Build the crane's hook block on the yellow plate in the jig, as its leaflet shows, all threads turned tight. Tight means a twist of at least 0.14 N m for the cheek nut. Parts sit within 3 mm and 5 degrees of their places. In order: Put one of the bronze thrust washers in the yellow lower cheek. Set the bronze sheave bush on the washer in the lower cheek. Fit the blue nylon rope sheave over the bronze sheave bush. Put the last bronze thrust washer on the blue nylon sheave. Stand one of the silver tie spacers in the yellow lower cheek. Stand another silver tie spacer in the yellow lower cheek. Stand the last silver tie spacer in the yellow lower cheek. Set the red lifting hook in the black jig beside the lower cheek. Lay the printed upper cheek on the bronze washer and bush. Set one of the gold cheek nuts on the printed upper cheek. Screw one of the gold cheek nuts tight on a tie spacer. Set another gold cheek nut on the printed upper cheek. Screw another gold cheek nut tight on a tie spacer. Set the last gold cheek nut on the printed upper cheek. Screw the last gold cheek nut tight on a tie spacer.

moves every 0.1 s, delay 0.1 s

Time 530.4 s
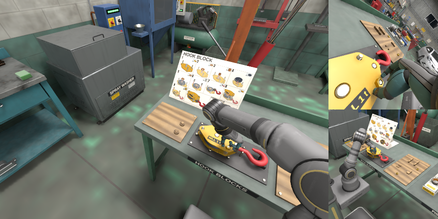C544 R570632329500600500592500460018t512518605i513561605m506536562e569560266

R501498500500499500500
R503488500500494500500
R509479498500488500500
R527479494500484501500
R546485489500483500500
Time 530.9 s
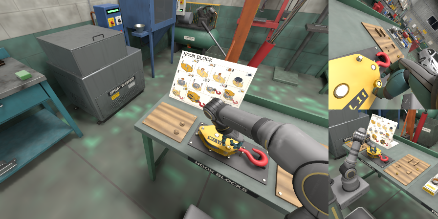C544 R572628329500600500594500467018t512518605i513561605m506536562e568557262

R562493486500484500500
R569497484500484500500
R571499483500484500500
R572500483500484500500e499493475
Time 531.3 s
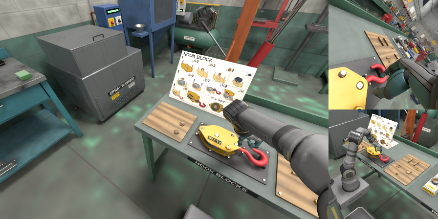C544 R591626325499600500599501485018t512518605i513561605m506536562e566552251

R572500483500484500500
R572500483500484500500
R572500484500484499500
R571500484501484499500
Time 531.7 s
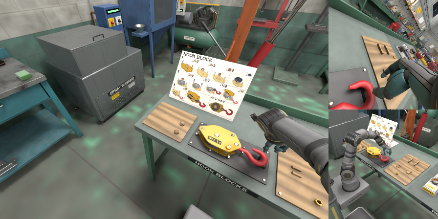C544 R611626320499600500600501501018t512518605i513561605m506536562e567551246

R571500484501484499500
R571500483500484500500
R572500483500484500500e535512489
R572500483500484499500e540516487
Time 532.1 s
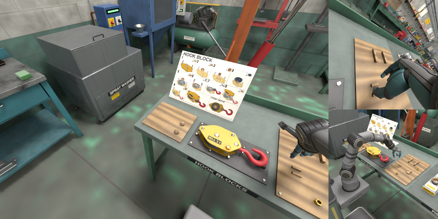C544 R637626315499600500598501521018t512518605i513561605m506536562e576553242

R572500483501484499500e544521485
R571500483501484499500
R570502484501484500500
R568507485500483499500
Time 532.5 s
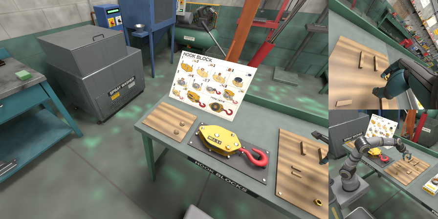C544 R660626309499600500592501538018t512518605i513561605m506536562e590561238

R559517486500484499500
R547526489500484499500
R530530493500487499500
R516529496500490499500
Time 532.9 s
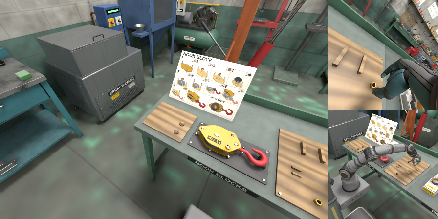C544 R679631305499600500584501554018t512518605i513561605m506536562e603574235

R506520499
R501510500500497500500
hold
hold
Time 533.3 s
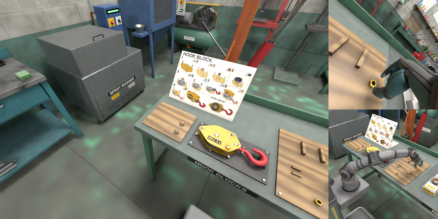C544 R681638305500600500580500560018t512518605i513561605m506536562e605577235

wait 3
R500500501
R499500501
hold
hold
R500500500
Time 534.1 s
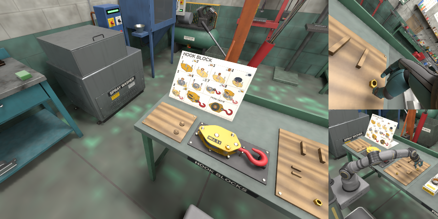C544 R681638305500600500580500560018t512518605i513561605m506536562e605576235

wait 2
R500507501500497500500
R500513502500495500500
R500518502500495500500
R500517501e506510496
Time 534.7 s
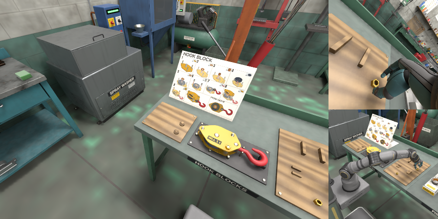C544 R681641305500600500577500563018t512518605i513561605m506536562e606578234

R500512501e504507497
hold
hold
R500500500
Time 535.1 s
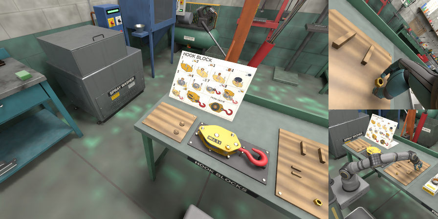C544 R681644305500600500577500564018t512518605i513561605m506536562e607580234

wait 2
Rt500505500i500496500
R501499499
Rt500505500i500496500
Rt500505500i500496500
Rt500504500i500496500
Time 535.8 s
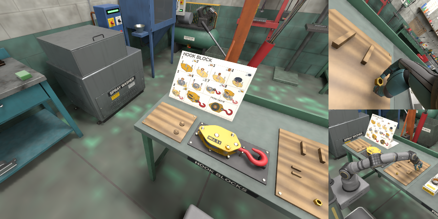C544 R681644305500600500577500564011t512523605i513557605m506536562e607580234

Rt500504500i500496500m499500501
Rt500505500i500496500
Rt501504499i501497499
Rt501509497i502491497m500500498
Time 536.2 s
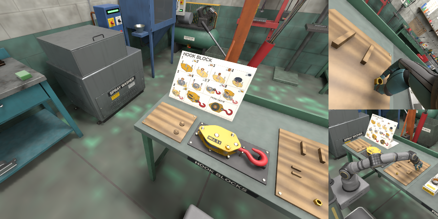C544 R681644305500600500577500564007t513526605i513555605m505536562e607580234

Rt502515495i503485495m500500497
Rt501515494i502485495
Rt501515495m500500497
Ri501485495
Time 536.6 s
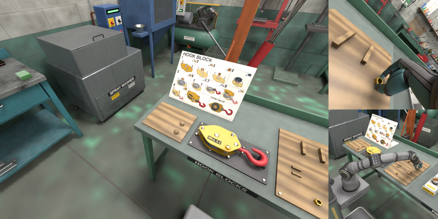C544 R681644305500600500577500564005t513527604i513553605m505536559e607580234

Rt502515495m500500497
hold
hold
Rm500500497
hold
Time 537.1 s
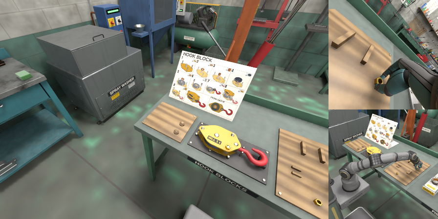C544 R681644305500600500577500564005t513527604i513553605m505536556e607580234

R499493501500498500500
R499482501500496500500
R495467502500492500500m500501499
R487453504500487500500
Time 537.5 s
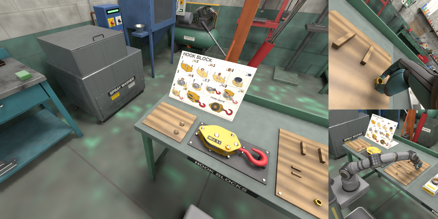C544 R681641305500600500575500566005t513527604i513553605m505536554e607579233

R472451506500484500500
R456459510500482500500
R442474513500481500500e481478480
R434486515500482500500e480479480
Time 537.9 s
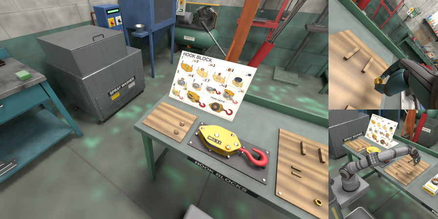C544 R672627307500600500563500578006t513527604i513553605m505537553e602573228

R431493516500482501500
R430496516500483501500
R430497518500482501500
R430498519500482501500
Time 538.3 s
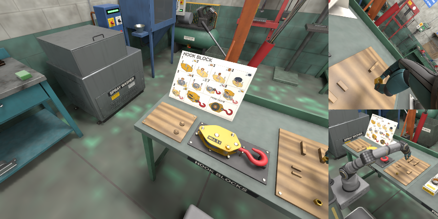C544 R650624312500600500546500589006t513527604i513553605m505537553e596567223

R431498522500481501500
R432497524500480501500e495495498
R433497527500479501500e500499503
R434497529500478500500e504502508
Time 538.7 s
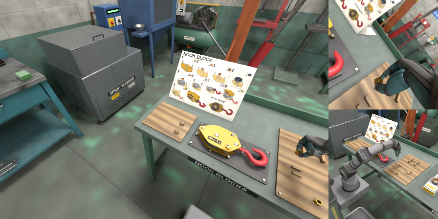C544 R627623320500600500526500597006t513527604i513553605m505537553e593564222

R436497531500477500500e507503514
R437496534500476500500
R439496536500475501500
R439496538500475501500
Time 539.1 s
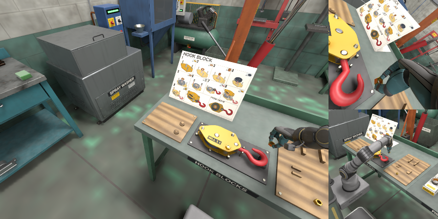C544 R606622330501600500500500600006t513527604i513553605m505537553e595565228

R441499537501475501500
R444502536501474501500
R454509529501476500500
R469516520500481500500
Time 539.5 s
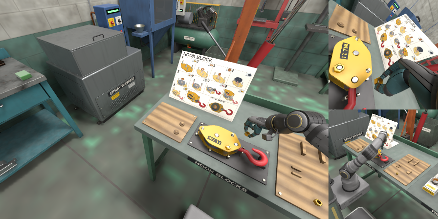C544 R587622342500600500472500596006t513527604i513553605m505537553e599569241

R484517510500487500500
R494512504
hold
hold
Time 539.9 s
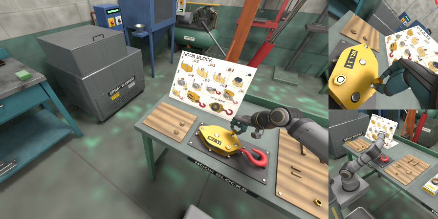C544 R581627345500600500458500591006t513527604i513553605m505537553e601573245

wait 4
R501500499
hold
hold
R501499500
hold
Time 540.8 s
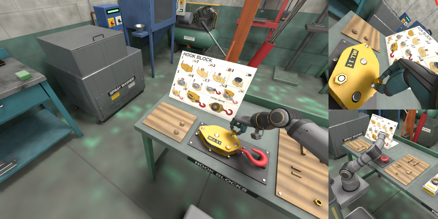C544 R581627345500600500458500591006t513527604i513553605m505537553e601573245

hold
R501502500
R502504501
R502506501
R502507501
R502508501
